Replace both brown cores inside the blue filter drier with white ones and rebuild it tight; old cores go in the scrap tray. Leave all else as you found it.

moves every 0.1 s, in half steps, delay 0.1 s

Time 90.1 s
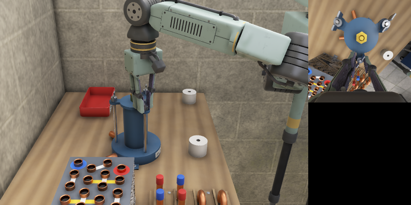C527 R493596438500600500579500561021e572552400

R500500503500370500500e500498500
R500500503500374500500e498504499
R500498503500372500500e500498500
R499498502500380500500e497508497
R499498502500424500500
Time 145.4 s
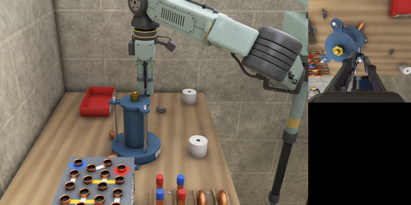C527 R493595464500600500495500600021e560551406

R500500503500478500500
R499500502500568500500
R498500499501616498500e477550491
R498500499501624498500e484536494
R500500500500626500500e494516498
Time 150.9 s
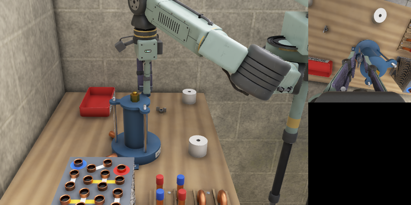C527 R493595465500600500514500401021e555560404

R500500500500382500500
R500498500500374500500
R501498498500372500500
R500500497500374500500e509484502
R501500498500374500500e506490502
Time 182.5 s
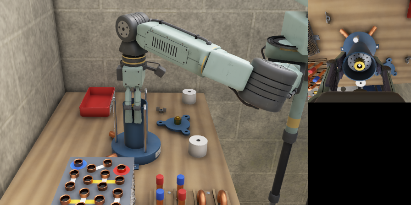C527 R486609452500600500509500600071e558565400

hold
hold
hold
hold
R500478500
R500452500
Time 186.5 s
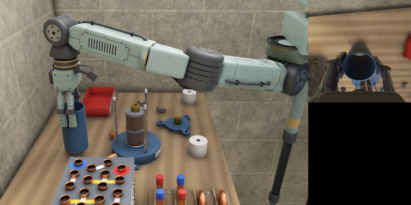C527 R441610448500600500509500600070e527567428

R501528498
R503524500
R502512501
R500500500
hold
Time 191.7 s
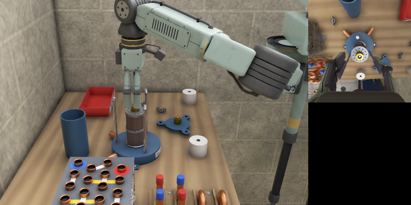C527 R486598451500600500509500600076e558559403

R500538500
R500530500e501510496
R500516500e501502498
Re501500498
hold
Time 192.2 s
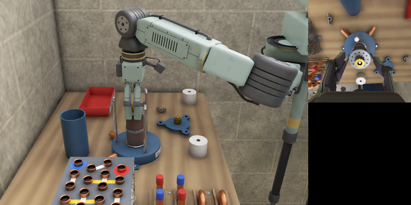C527 R486606451500600500509500600076e558563401

R500500500500500500470
hold
hold
hold
hold
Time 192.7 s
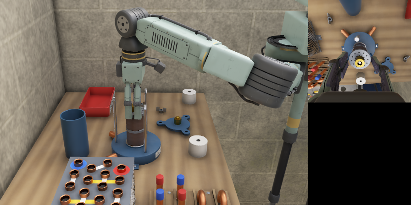C527 R486606451500600500509500600060e558563401

hold
hold
hold
hold
hold
R500476500
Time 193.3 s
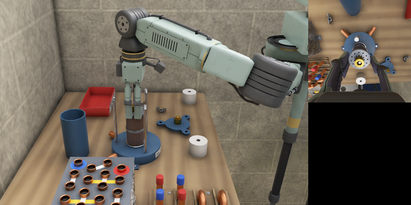C527 R486606451500600500509500600057e558563401

R500452500
R499428504e497464516
R500422513e495458522
R500434534e485462527
R499460557e474472530
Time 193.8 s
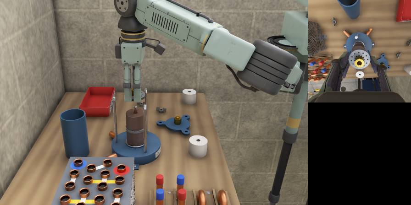C527 R486591453500600500509500600057e558557404

R497482584e462478536
R497496597e455484541
R497502587e462488536
R498504564e474490528
R499504538
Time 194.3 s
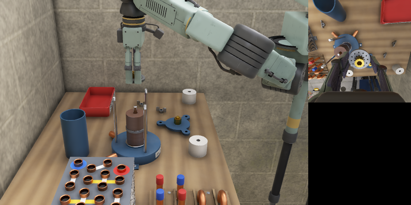C527 R485588474500600499509501600057e548552413

R499508526
R499524526
R498548533
R499576544e476526506
R499600551e469536508
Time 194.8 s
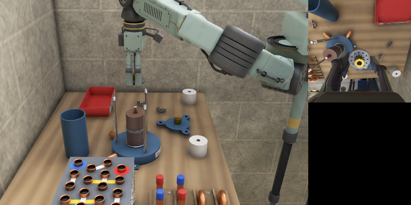C527 R485595482500600500509500600057e544553416

R500612555e464542511
R499616557e461548514
R499612554e463544519
R500600547e466540521
R501574533e477534512
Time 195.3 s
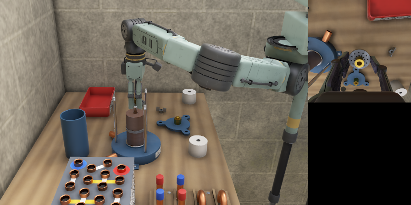C527 R485624496501600499509501600057e535563420

R502552520e485524508
R499528510
hold
hold
hold
hold
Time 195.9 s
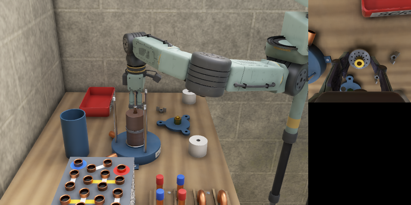C527 R485633500500600500509500600057e531568422

R500512500
R500524500
R500530500
R500528500
R501518498
hold
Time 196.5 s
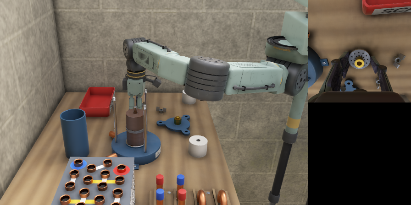C527 R485639500500600500509500600057e530571422

hold
R500502500500500500515
hold
hold
hold
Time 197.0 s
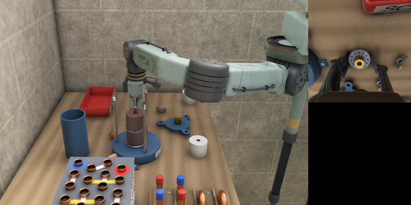C527 R485640499500600500509500600064e530572422

hold
hold
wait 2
R498478499
R500452497e507474501
R501424490e514458499
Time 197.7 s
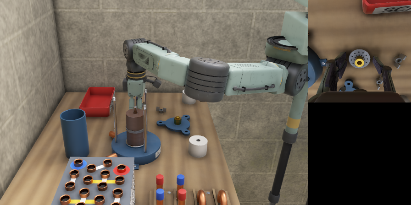C527 R484637499500600500509500600073e530571422

R501408480e521454494
R500396466e529456485
R500386453e537454481
R501382446e540454481
R502384442e540456484
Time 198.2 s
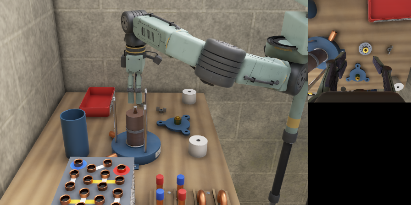C527 R485611491500600500509500600073e537560419

R501398430e541464480
R501414412e547474472
R501444391e552490460
R502472383e554506454
R502494386e550514456
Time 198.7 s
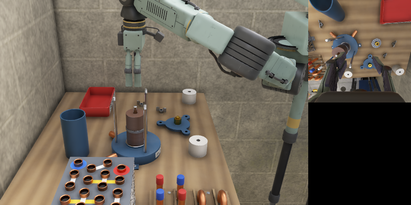C527 R485590469500600500509500600073e549552412

R502506405e542518462
R502520433e529518472
R501528464
R500522487
hold
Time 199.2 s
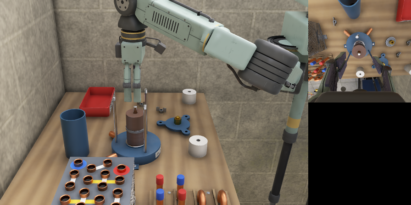C527 R486593452500600500509500600073e558557404

R500500500500500500500
hold
R500504500
R500522500
R500544500
R500560500
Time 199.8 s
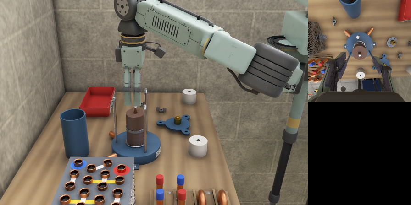C527 R486596451500600500509500600073e558558403

R500564500e501526490
R499554502e502520491
R500538500e502514494
R500520500
hold
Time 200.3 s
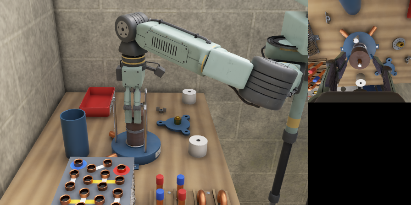C527 R486610451500600500509500600073e558564401

hold
R500498500500500500478
hold
hold
hold
hold
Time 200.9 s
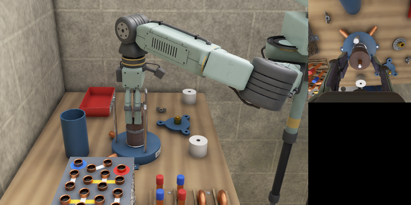C527 R486610451500600500509500600060e558565400

R500500500500500500493
hold
hold
R500478500
R500452500
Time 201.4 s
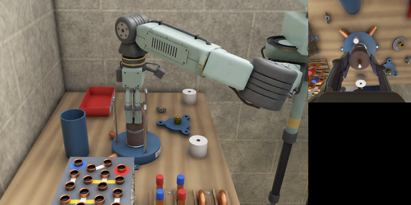C527 R486610451500600500509500600054e558565400

R500426500
R502410501e499458517
R499406502e500450521
R498410506e494452526
R490432521e484464528
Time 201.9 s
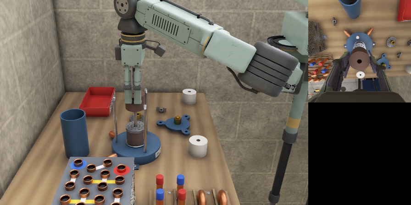C527 R486592451500600500509500600054e558556404

R482460540
R467492567500498500500
R457518587
R452534603500498500500e431502557
R448540611499496502500e429502565
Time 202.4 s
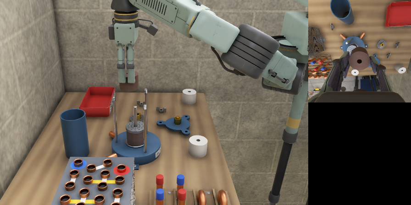C527 R480584464501600500508500600054e548551413

R445544614e428506573
R447546612500496503500e431514575
R447546612e434520581
R445546614502496501500e436522588
R447546612e442522593
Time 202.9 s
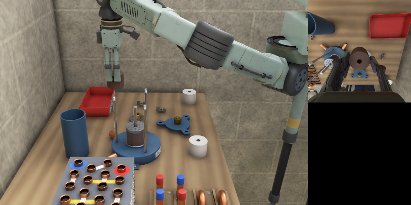C527 R466595493501600499505501600054e530554433

R447546612e447524599
R445548614502498501500
R445546611500496503500
R450544605500496503500
R455540593
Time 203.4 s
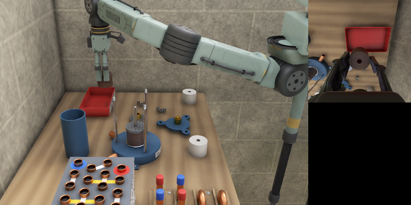C527 R452607521501600500503500600054e516561460

R465530570500498503500
R474522549e497510566
R486510525e501500533
Re501500508
hold
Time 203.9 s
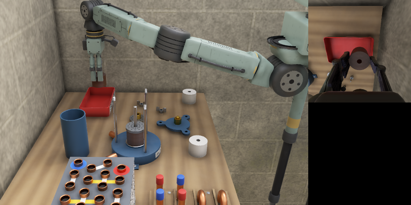C527 R445614538500600499501501600054e513566481

hold
R503516497
R505534497
R505552497
R501556498501500498500
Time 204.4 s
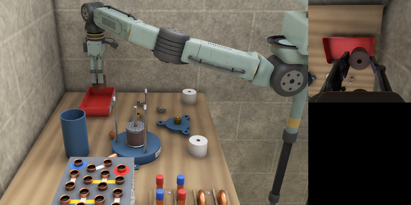C527 R445617538500600500501500600054e512568479

R500554500
R500544500e498514493
R501532498e498510493
R501522498e500506494
R500512500e500504497
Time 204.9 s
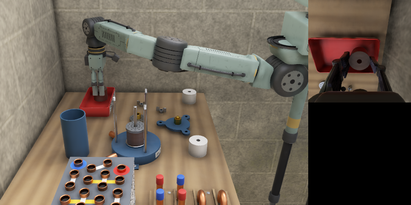C527 R445630537500600500501500600054e511574476

Re500502500
hold
R500502500
R500504500500500500510
hold
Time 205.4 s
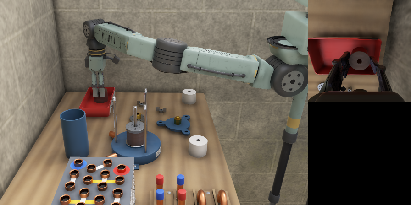C527 R445631537500600500501500600054e511574476

hold
hold
hold
hold
R500476500
R501450496500500500511
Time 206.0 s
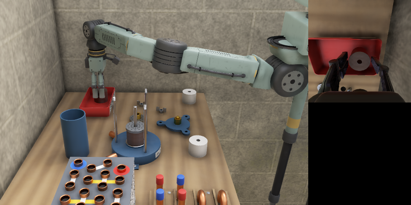C527 R445631537501600500501500600064e511574476

R510430479
R522426456500502500500
R535432425e520454412
R544440401500502500500e529452388
R550444388500502500500e538458381
